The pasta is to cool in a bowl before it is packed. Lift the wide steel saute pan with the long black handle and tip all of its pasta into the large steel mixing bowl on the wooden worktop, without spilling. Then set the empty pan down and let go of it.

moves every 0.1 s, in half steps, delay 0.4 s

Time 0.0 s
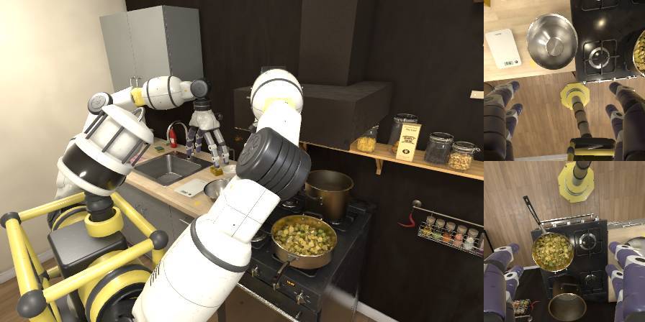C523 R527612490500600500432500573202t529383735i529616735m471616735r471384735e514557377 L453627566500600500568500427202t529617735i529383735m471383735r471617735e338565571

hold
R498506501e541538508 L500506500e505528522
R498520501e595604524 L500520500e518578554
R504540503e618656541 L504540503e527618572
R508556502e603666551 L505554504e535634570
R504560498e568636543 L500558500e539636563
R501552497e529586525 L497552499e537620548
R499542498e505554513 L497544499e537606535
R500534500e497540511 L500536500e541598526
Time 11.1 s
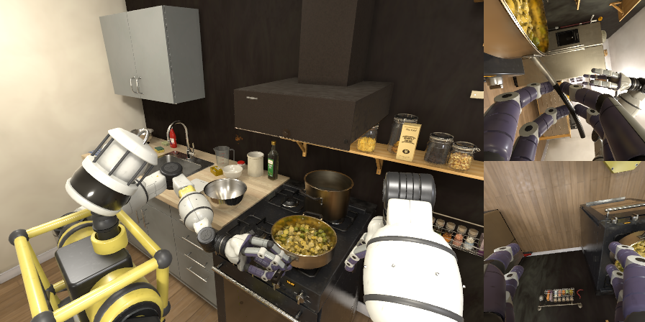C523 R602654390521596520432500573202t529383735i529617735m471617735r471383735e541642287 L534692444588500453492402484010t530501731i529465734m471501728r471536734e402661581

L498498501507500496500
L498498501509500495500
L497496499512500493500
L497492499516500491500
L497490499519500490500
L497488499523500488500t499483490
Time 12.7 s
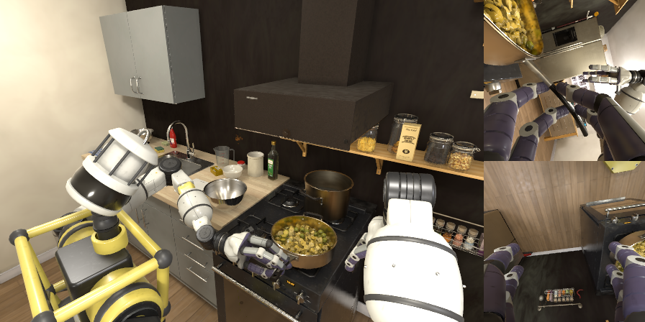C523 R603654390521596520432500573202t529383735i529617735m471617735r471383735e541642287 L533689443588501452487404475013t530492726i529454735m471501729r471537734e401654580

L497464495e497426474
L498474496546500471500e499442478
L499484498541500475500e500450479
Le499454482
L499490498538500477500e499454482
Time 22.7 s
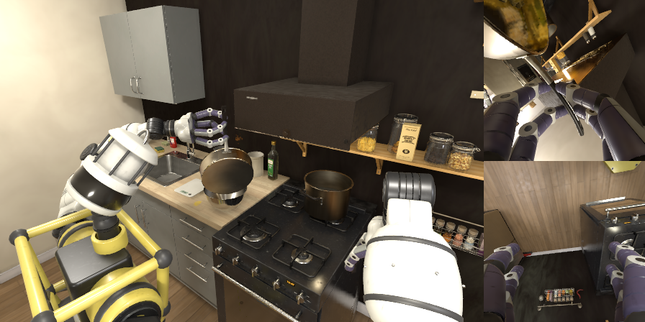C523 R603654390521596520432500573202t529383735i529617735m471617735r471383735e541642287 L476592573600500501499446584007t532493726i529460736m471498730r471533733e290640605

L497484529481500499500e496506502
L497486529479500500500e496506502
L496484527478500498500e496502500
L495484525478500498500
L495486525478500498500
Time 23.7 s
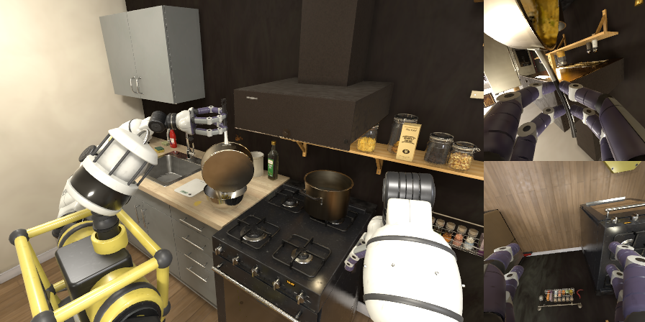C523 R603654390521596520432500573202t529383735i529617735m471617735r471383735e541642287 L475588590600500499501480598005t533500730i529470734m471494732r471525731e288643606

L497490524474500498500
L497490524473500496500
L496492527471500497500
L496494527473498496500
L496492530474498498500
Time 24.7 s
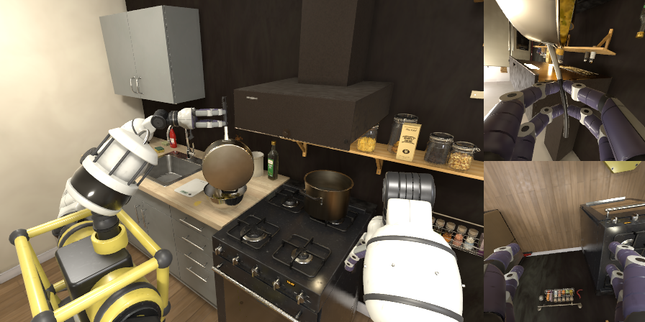C523 R603654390521596520432500573202t529383735i529617735m471617735r471383735e541642287 L474588605600500500500518598004t533508733i529479730m471489733r471519729e288647607

L493498538471500497500e499512503
L493500538470498496500e496512502
L494502540470498496500e498508501
L494502540470500496500e498508501
L493502542470500496500
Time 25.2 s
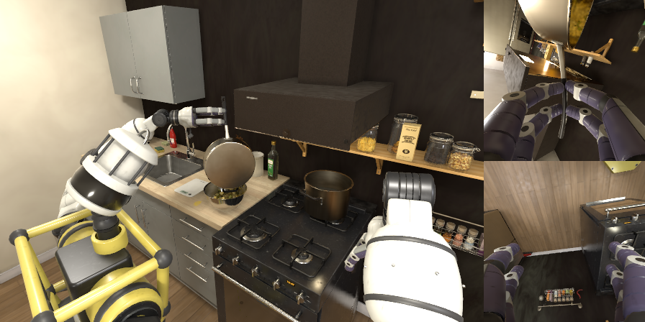C523 R603654390521596520432500573202t529383735i529617735m471617735r471383735e541642287 L473589614600500499501535594000t532513735i529487727m471486735r471515728e287649607

L494504540468498495500
L495506541466498496500i500512494m500544475r500487493
L494510544466500496500
L493510547466500496500
L495512546466500496500
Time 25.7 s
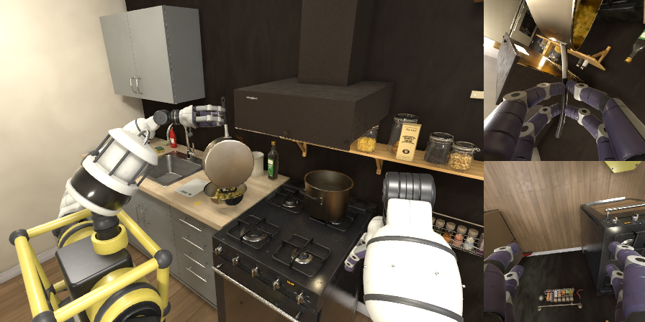C523 R603654390521596520432500573202t529383735i529617735m471617735r471383735e541642287 L471591625600500499501551586000t532515736i529490726m471484736r471513727e288652608

L494510544468498495500e501506502
L495516546466498496500e498506501
L494516544466498496500
L493518547466498496500
L494520544464500497500
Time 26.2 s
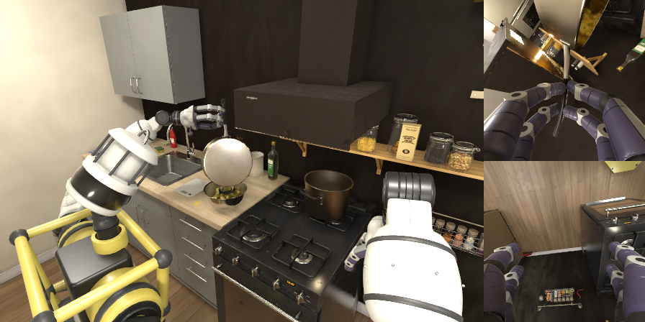C523 R602654390521596520432500573202t529383735i529617735m471617735r471383735e541642287 L470595637600500499501566575000t531516736i529491726m471481737r471509725e289656609

L494520544464500497500
L496520543464498497500t499462481i500509495m500548473r500492497
L495516537464498497500
L496512527469498497500
L498506517475498495500i500507497m500550473r500494497e501500502
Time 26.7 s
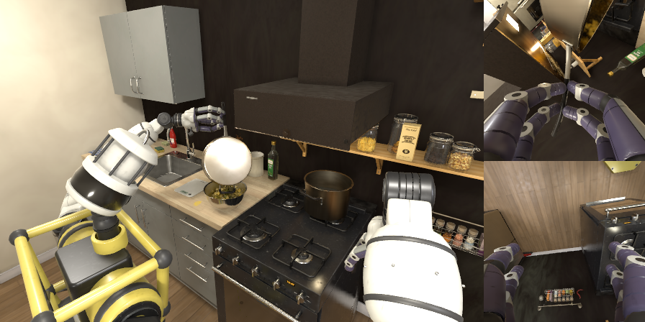C523 R602654390521596520432500573202t529383735i529617735m471617735r471383735e541642287 L469602649600500499501578562001t530518737i529492725m471480737r471508724e290659609

L499500510478500496500e497498499
L498496505478500496500t501460480i500505498e497496499
hold
hold
hold
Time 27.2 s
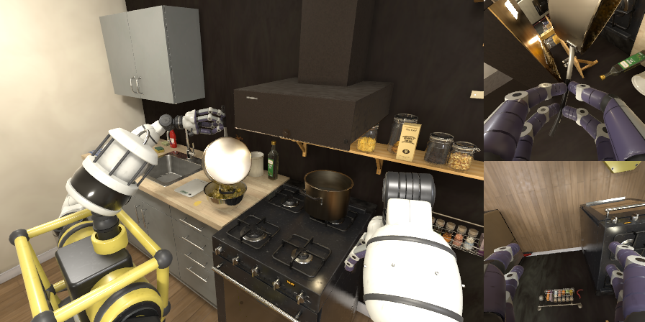C523 R603654390521596520432500573202t529383735i529617735m471617735r471383735e541642287 L468607658600500499501586551001t529520737i529494724m471479737r471508724e291662610

hold
L499492498479500495500
hold
Li499504498m499550472r499495497
L499494498i499504498m499550472r499494497
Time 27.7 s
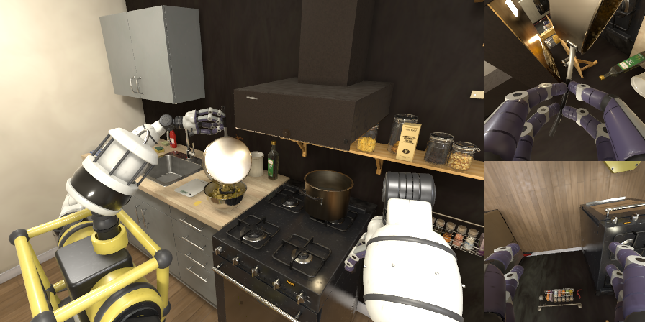C523 R603654390521596520432500573202t529383735i529617735m471617735r471383735e541642287 L468608659600500499501587549001t529520738i529494724m471479737r471508724e291661610

Li499504499m499550473r499494498
Li499503499m499550473r499495498
Lt501459479i499503499m499551472r499495498
Li499503498m499551472r499495497
Li499503499m499551472r499495498
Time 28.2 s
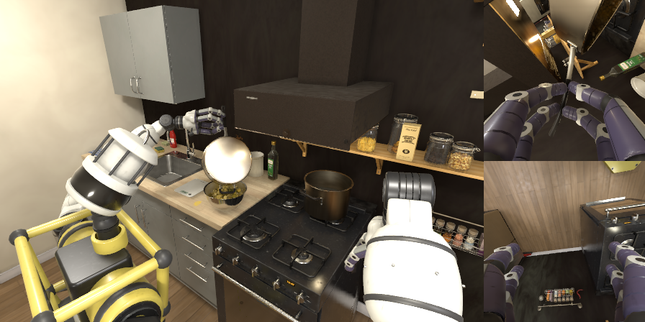C523 R603654390521596520432500573202t529383735i529617735m471617735r471383735e541642287 L468607659600500499501588548001t529520738i529494724m471479737r471508724e291661610

L499492498i499503499m499551472r499495498
L498488492484500495500i498503499m498551472r498495498
L497482481486500496500i498503499m498551472r498495498
L495474466491500496500i498503499m498551472r498495498
L495466453494500494500i498503499m498551472r498495498
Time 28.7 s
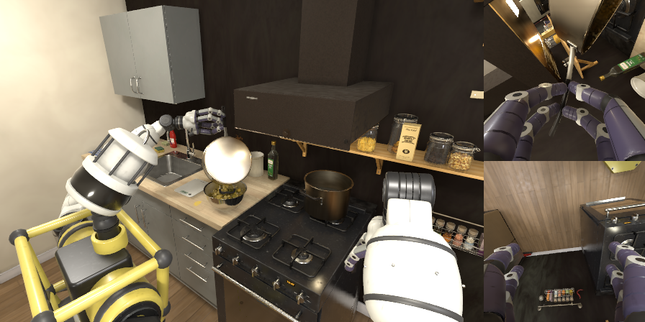C523 R603654390521596520432500573202t529383735i529617735m471617735r471383735e541642287 L468608659600500499501588548001t529520738i529494724m471479737r471508724e291661610

L493456436499502494500t502459479i498503499m498551472r498495498
L490448423503502494500i498503499m498551472r498495498
L488442415506504494500t500460480i500508495m500550473r500492496e480480493
L489442413506504494500e485474492
L490442414508504493500e487478493
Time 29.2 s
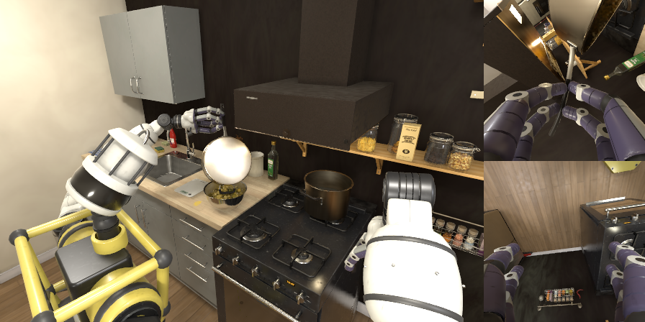C523 R603654390521596520432500573202t529383735i529617735m471617735r471383735e541642287 L467603651600499499502584555001t529520737i529494725m471479737r471508724e288660609

L492446413511504494500e490482494
L492444413511504494500e492478493
L491446412509502495500e493472492
L492450409509500495500e493468490
L496456404509496495500
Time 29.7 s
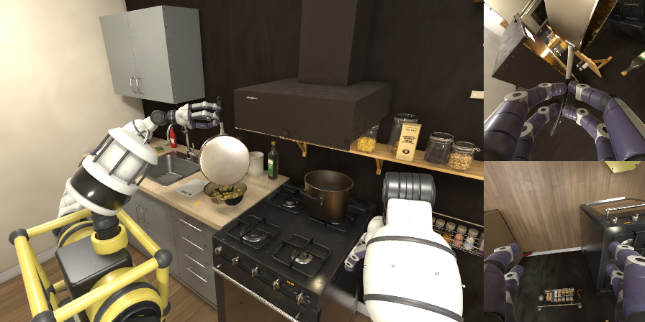C523 R603654390521596520432500573202t529383735i529617735m471617735r471383735e541642287 L464590629600497497504570571001t530519737i529493724m471480737r471508725e283655607

L500466402508492498500
L504474398509490500500t499463482i500511496m500547474r500489495
L507478399507488501500
L509482399506486503500
L514484399506486503500i500513494r500488494
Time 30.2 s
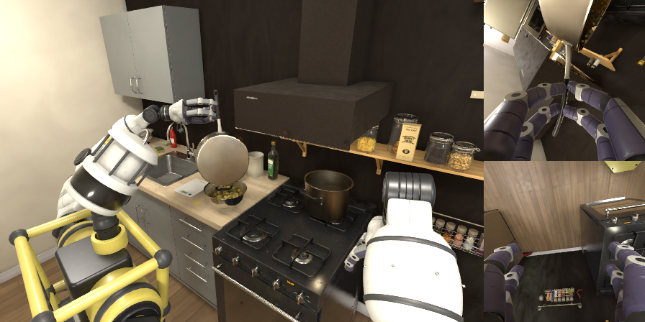C523 R602654390521596520432500573202t529383735i529617735m471617735r471383735e541642287 L463578605600497499503554584000t530518737i529492724m471482737r471509725e281647605

L520488403508486502500
L529496411506486503500t499464482i500511495r500490496
L539502417505486502500e560436488
L548508424505486502500e569438488
L552514433504486503500i500514494r500488495
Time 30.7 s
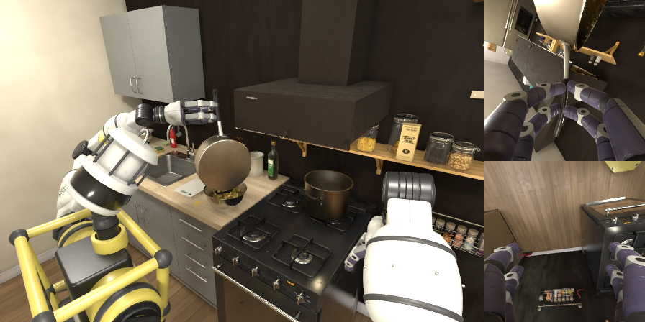C523 R602654390521596520432500573202t529383735i529617735m471617735r471383735e541642287 L465575579599500512489541591000t530516736i529491725m471482737r471510725e283634601

L558522444501488502500
L559526450501488502500
L554528457503490501500
L551532464502490499500
L541540480500494500500t498469483i500516493
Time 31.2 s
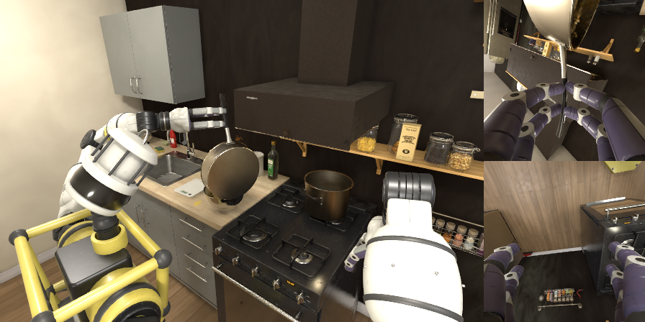C523 R602654390521596520432500573202t529383735i529617735m471617735r471383735e541642287 L477578560597503526475531592000t531513736i529488725m471484736r471511725e300618598

L530544493498496501500e532494496
L515540503e514504501
L507536505t499469483i500515493r500489495e507516510
L507538508e505522513
L507536510502502499500e504522512
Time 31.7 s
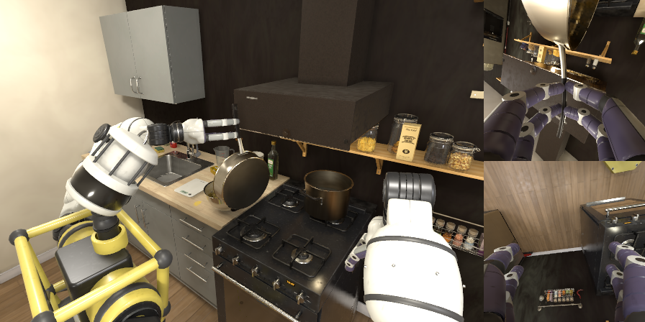C523 R603654390521596520432500573202t529383735i529617735m471617735r471383735e541642287 L490589551594504534466525591000t530512735i529488726m471484736r471511725e320609595

L505526509e503522510
L503520505e505518509
L502510504t499473486i500517492m500545473r500488495e506512506
L501504502t499475487i500515493e504508503
Le504508503
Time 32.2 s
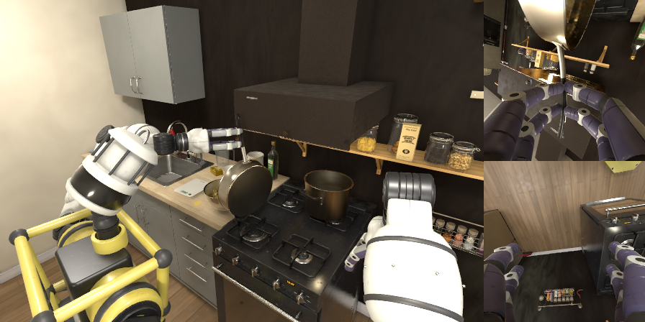C523 R603654390521596520432500573202t529383735i529617735m471617735r471383735e541642287 L493600553594505535465522591000t530510734i529487727m471484736r471511725e323612597

hold
hold
hold
L497494499499500494500
L498494501501498493500t500477488m500545473r500486494
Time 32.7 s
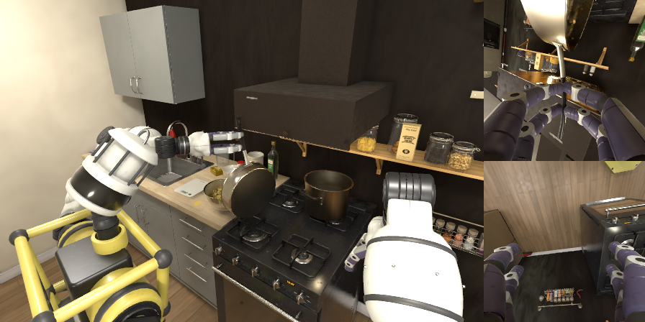C523 R603654390521596520432500573202t529383735i529617735m471617735r471383735e541642287 L494604554594505534465522591000t530507732i529488726m471484736r471511725e323614598

L500494500502498492500e512518509
Le521536518
Le528548523
Le528550523
Le530552522
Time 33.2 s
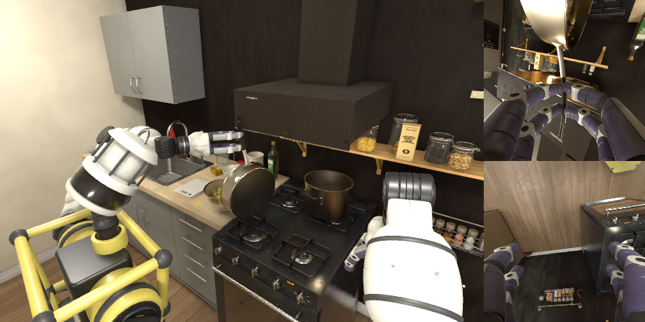C523 R602654390521596520432500573202t529383735i529617735m471617735r471383735e541642287 L493604554594505535465520591000t530507732i529488726m471485736r471512725e323614597

R499500498 Le529552521
L500494500e531554520
Le533556519
Le535558518
Lt499478489e535556515
